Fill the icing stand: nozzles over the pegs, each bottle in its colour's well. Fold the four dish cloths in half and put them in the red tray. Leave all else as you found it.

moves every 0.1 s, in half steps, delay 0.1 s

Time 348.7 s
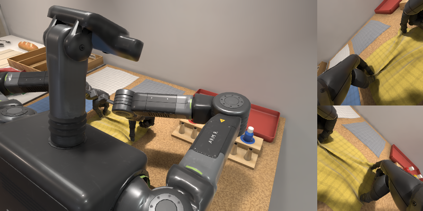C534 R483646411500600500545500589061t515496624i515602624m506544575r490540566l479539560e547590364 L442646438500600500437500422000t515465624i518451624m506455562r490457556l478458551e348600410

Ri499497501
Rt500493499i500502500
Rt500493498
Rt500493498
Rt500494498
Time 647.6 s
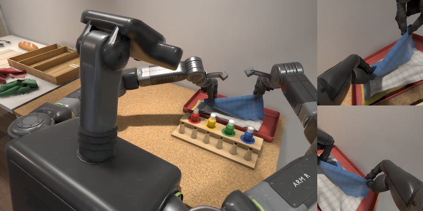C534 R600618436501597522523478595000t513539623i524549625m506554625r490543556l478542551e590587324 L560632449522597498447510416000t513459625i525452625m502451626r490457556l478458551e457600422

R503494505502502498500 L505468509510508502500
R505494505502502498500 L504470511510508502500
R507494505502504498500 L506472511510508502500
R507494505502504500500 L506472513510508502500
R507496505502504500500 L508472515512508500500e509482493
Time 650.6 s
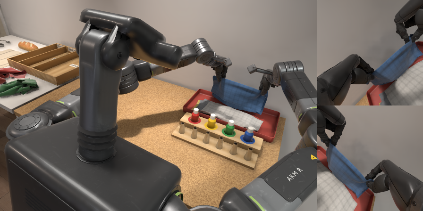C534 R607616442506596527531472591000t513539623i524549625m506554625r490543556l478542551e587587329 L569615466521596519430528434000t513459625i525452625m502451626r490457556l478458551e468590415

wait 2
R498498502504498499500 L498498500
R499498504509494497500 L498498500502500498500
R505500507511492498500 L500500500502498498500
R506500511513492496500 L500502500505496497500
R508502513515490496500 L500504498505496497500
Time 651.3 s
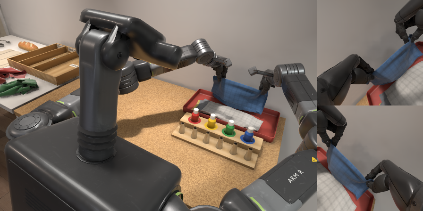C534 R608616443506595532527468591000t513539623i524549625m506554625r490543556l478542551e587589328 L570615466521596520431529434000t513459625i525452625m502451626r490457556l478458551e468591415

R506506511515490496500 L498506500503496496500
R505512509511492496500 L496506497503498496500
R503514505507496497500 L495508495503500496500
R496516499 L493510495503500496500
R491516492 L491512492
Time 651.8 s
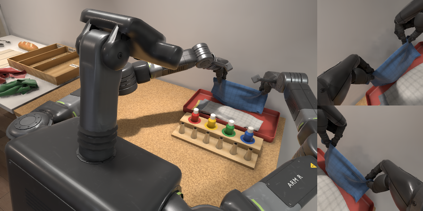C534 R610619447506591542520458589000t513539623i524549625m506554625r490543556l478542551e588594328 L570617466523594524433533433000t513459625i525452625m502451626r490457556l478458551e467592416

R488512486 L488512488
R485510479498502502500e511494486 L486510486
R482506475494504501500 L484508485500502500500e484502510
R482502475494506501500 L485508483
R480500472494506501500 L485506481498502502500
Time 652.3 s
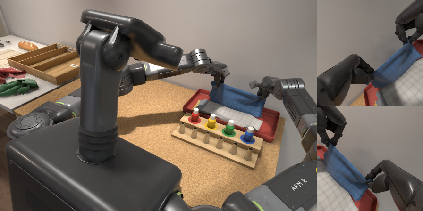C534 R608623443506591540522459589000t513539623i524549625m506554625r490543556l478542551e591594324 L568621464524594524433534434000t513459625i525452625m502451626r490457556l478458551e463595419

R480504472491506503500 L485512479495502503500
R480504472489506502500 L485510481495502503500
R480504476489508502500 L485508481497504504500
R483502481491506503500 L487506484497504504500
R488502486496506501500 L490506488497502504500
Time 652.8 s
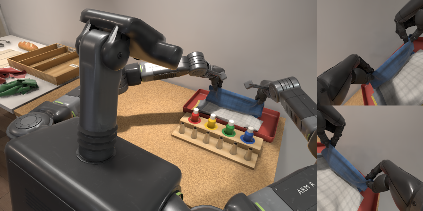C534 R604625436506594533528466590000t512539623i524549625m506554625r490543556l478542551e593591319 L565623459523595522431531434000t513459625i525452625m502451626r490457556l478458551e459596421

R493502491
R497500495498500500500
hold
hold
R496496499
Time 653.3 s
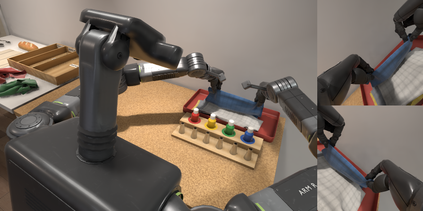C534 R603625434506595531530469590000t512539623i524549625m506554625r490543556l478542551e593591318 L564624457521596520430529435000t513459625i525452625m502451626r490457556l478458551e458596421

hold
hold
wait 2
R494494497498502500500 L495498495498500502500
R491492494496502501500 L493500491496500501500
R489490490496500501500 L492502487496500501500
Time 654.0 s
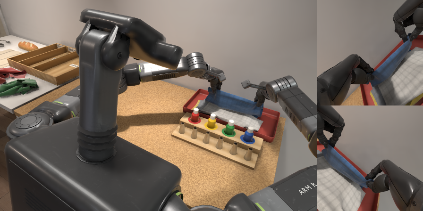C534 R602625434506595530531470590000t512539623i524549625m506554625r490543556l478542551e593590318 L564624457520596519430528434000t513459625i525452625m502451626r490457556l478458551e458596421

R488490486496500501500 L488506486495498503500
R488490484496502501500 L488508484495498503500
R487492484494504501500 L489510482497496504500
R487494484 L489510482497498504500
R487496484496502501500 L490510484497500504500
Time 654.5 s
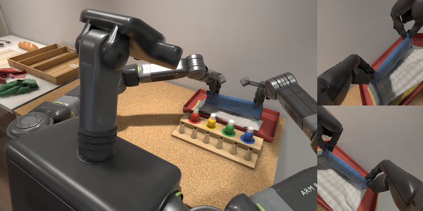C534 R600623430506597525533474591000t512539623i524549625m506554625r490543556l478542551e593589317 L562627453518597517431524432000t513459625i525452625m502451626r490457556l478458551e457596422

R488498486495502503500 L490510486495500503500
R488500488493502503500 L490510486495500503500
R489500490496502501500 L491508490
R491500492 L493504493
R495498495 L495502495
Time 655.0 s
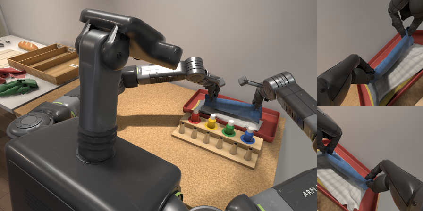C534 R597624427504597522535478591000t512539623i524549625m506554625r490543556l478542551e594588316 L560630450515598514430521431000t513459625i525452625m502451626r490457556l478458551e456598422

hold
hold
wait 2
R498494502 L498492502
R499490504502500498500 L499486504
R503484507504498499500 L503482507502500498500
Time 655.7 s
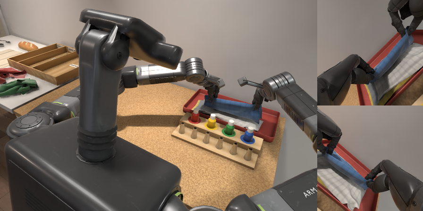C534 R597624427504597522535478591000t512539623i524549625m506554625r490543556l478542551e594588315 L560630450515598514430521432000t513459625i525452625m502451626r490457556l478458551e456598422

R505482507504498499500 L505480509
R507482509504498499500 L504476511503500496500e509486497
R508480513505498497500 L504474513503500496500
R510480516507498497500 L506472513505500497500
R510480516509496497500 L506474513505500497500
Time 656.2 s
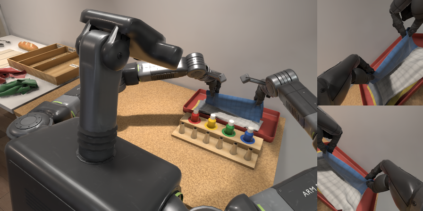C534 R599620430505597525533474591000t512539623i524549625m506554625r490543556l478542551e593587317 L561625453517597516431523432000t513459625i525452625m502451626r490457556l478458551e457595422

R510482516509496497500e496498512 L506474513505500495500
R510484516509496497500e496496513 L506474515505500495500
R509486518507496497500 L508474515505500497500
R511490518509498497500 L508474515505500497500
R513494518509498495500 L509480518505500495500
